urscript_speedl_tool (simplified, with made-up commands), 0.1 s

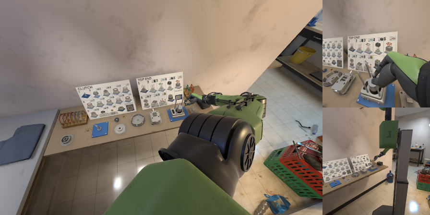R 196 673 525, -66 74 -13, -24 -4 97, 1, tips 14 35 125, 16 56 126, 7 45 65, -10 42 58. Base. Head -49 54. Camera 866, 0 81 58, 100 0 0

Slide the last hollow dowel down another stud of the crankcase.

speedl(in_tool([-0.022, -0.002, 0.027, 0.00, 0.00, 0.00]), a=5)
rq_move(255)
set_thumb([0.000, 0.000, 0.000])
set_index([0.000, 0.000, 0.000])
set_middle([0.000, 0.000, 0.000])
set_ring([0.000, 0.000, 0.000])
set_base([0.000, 0.000, 0.00])
set_head([0.00, 0.00])
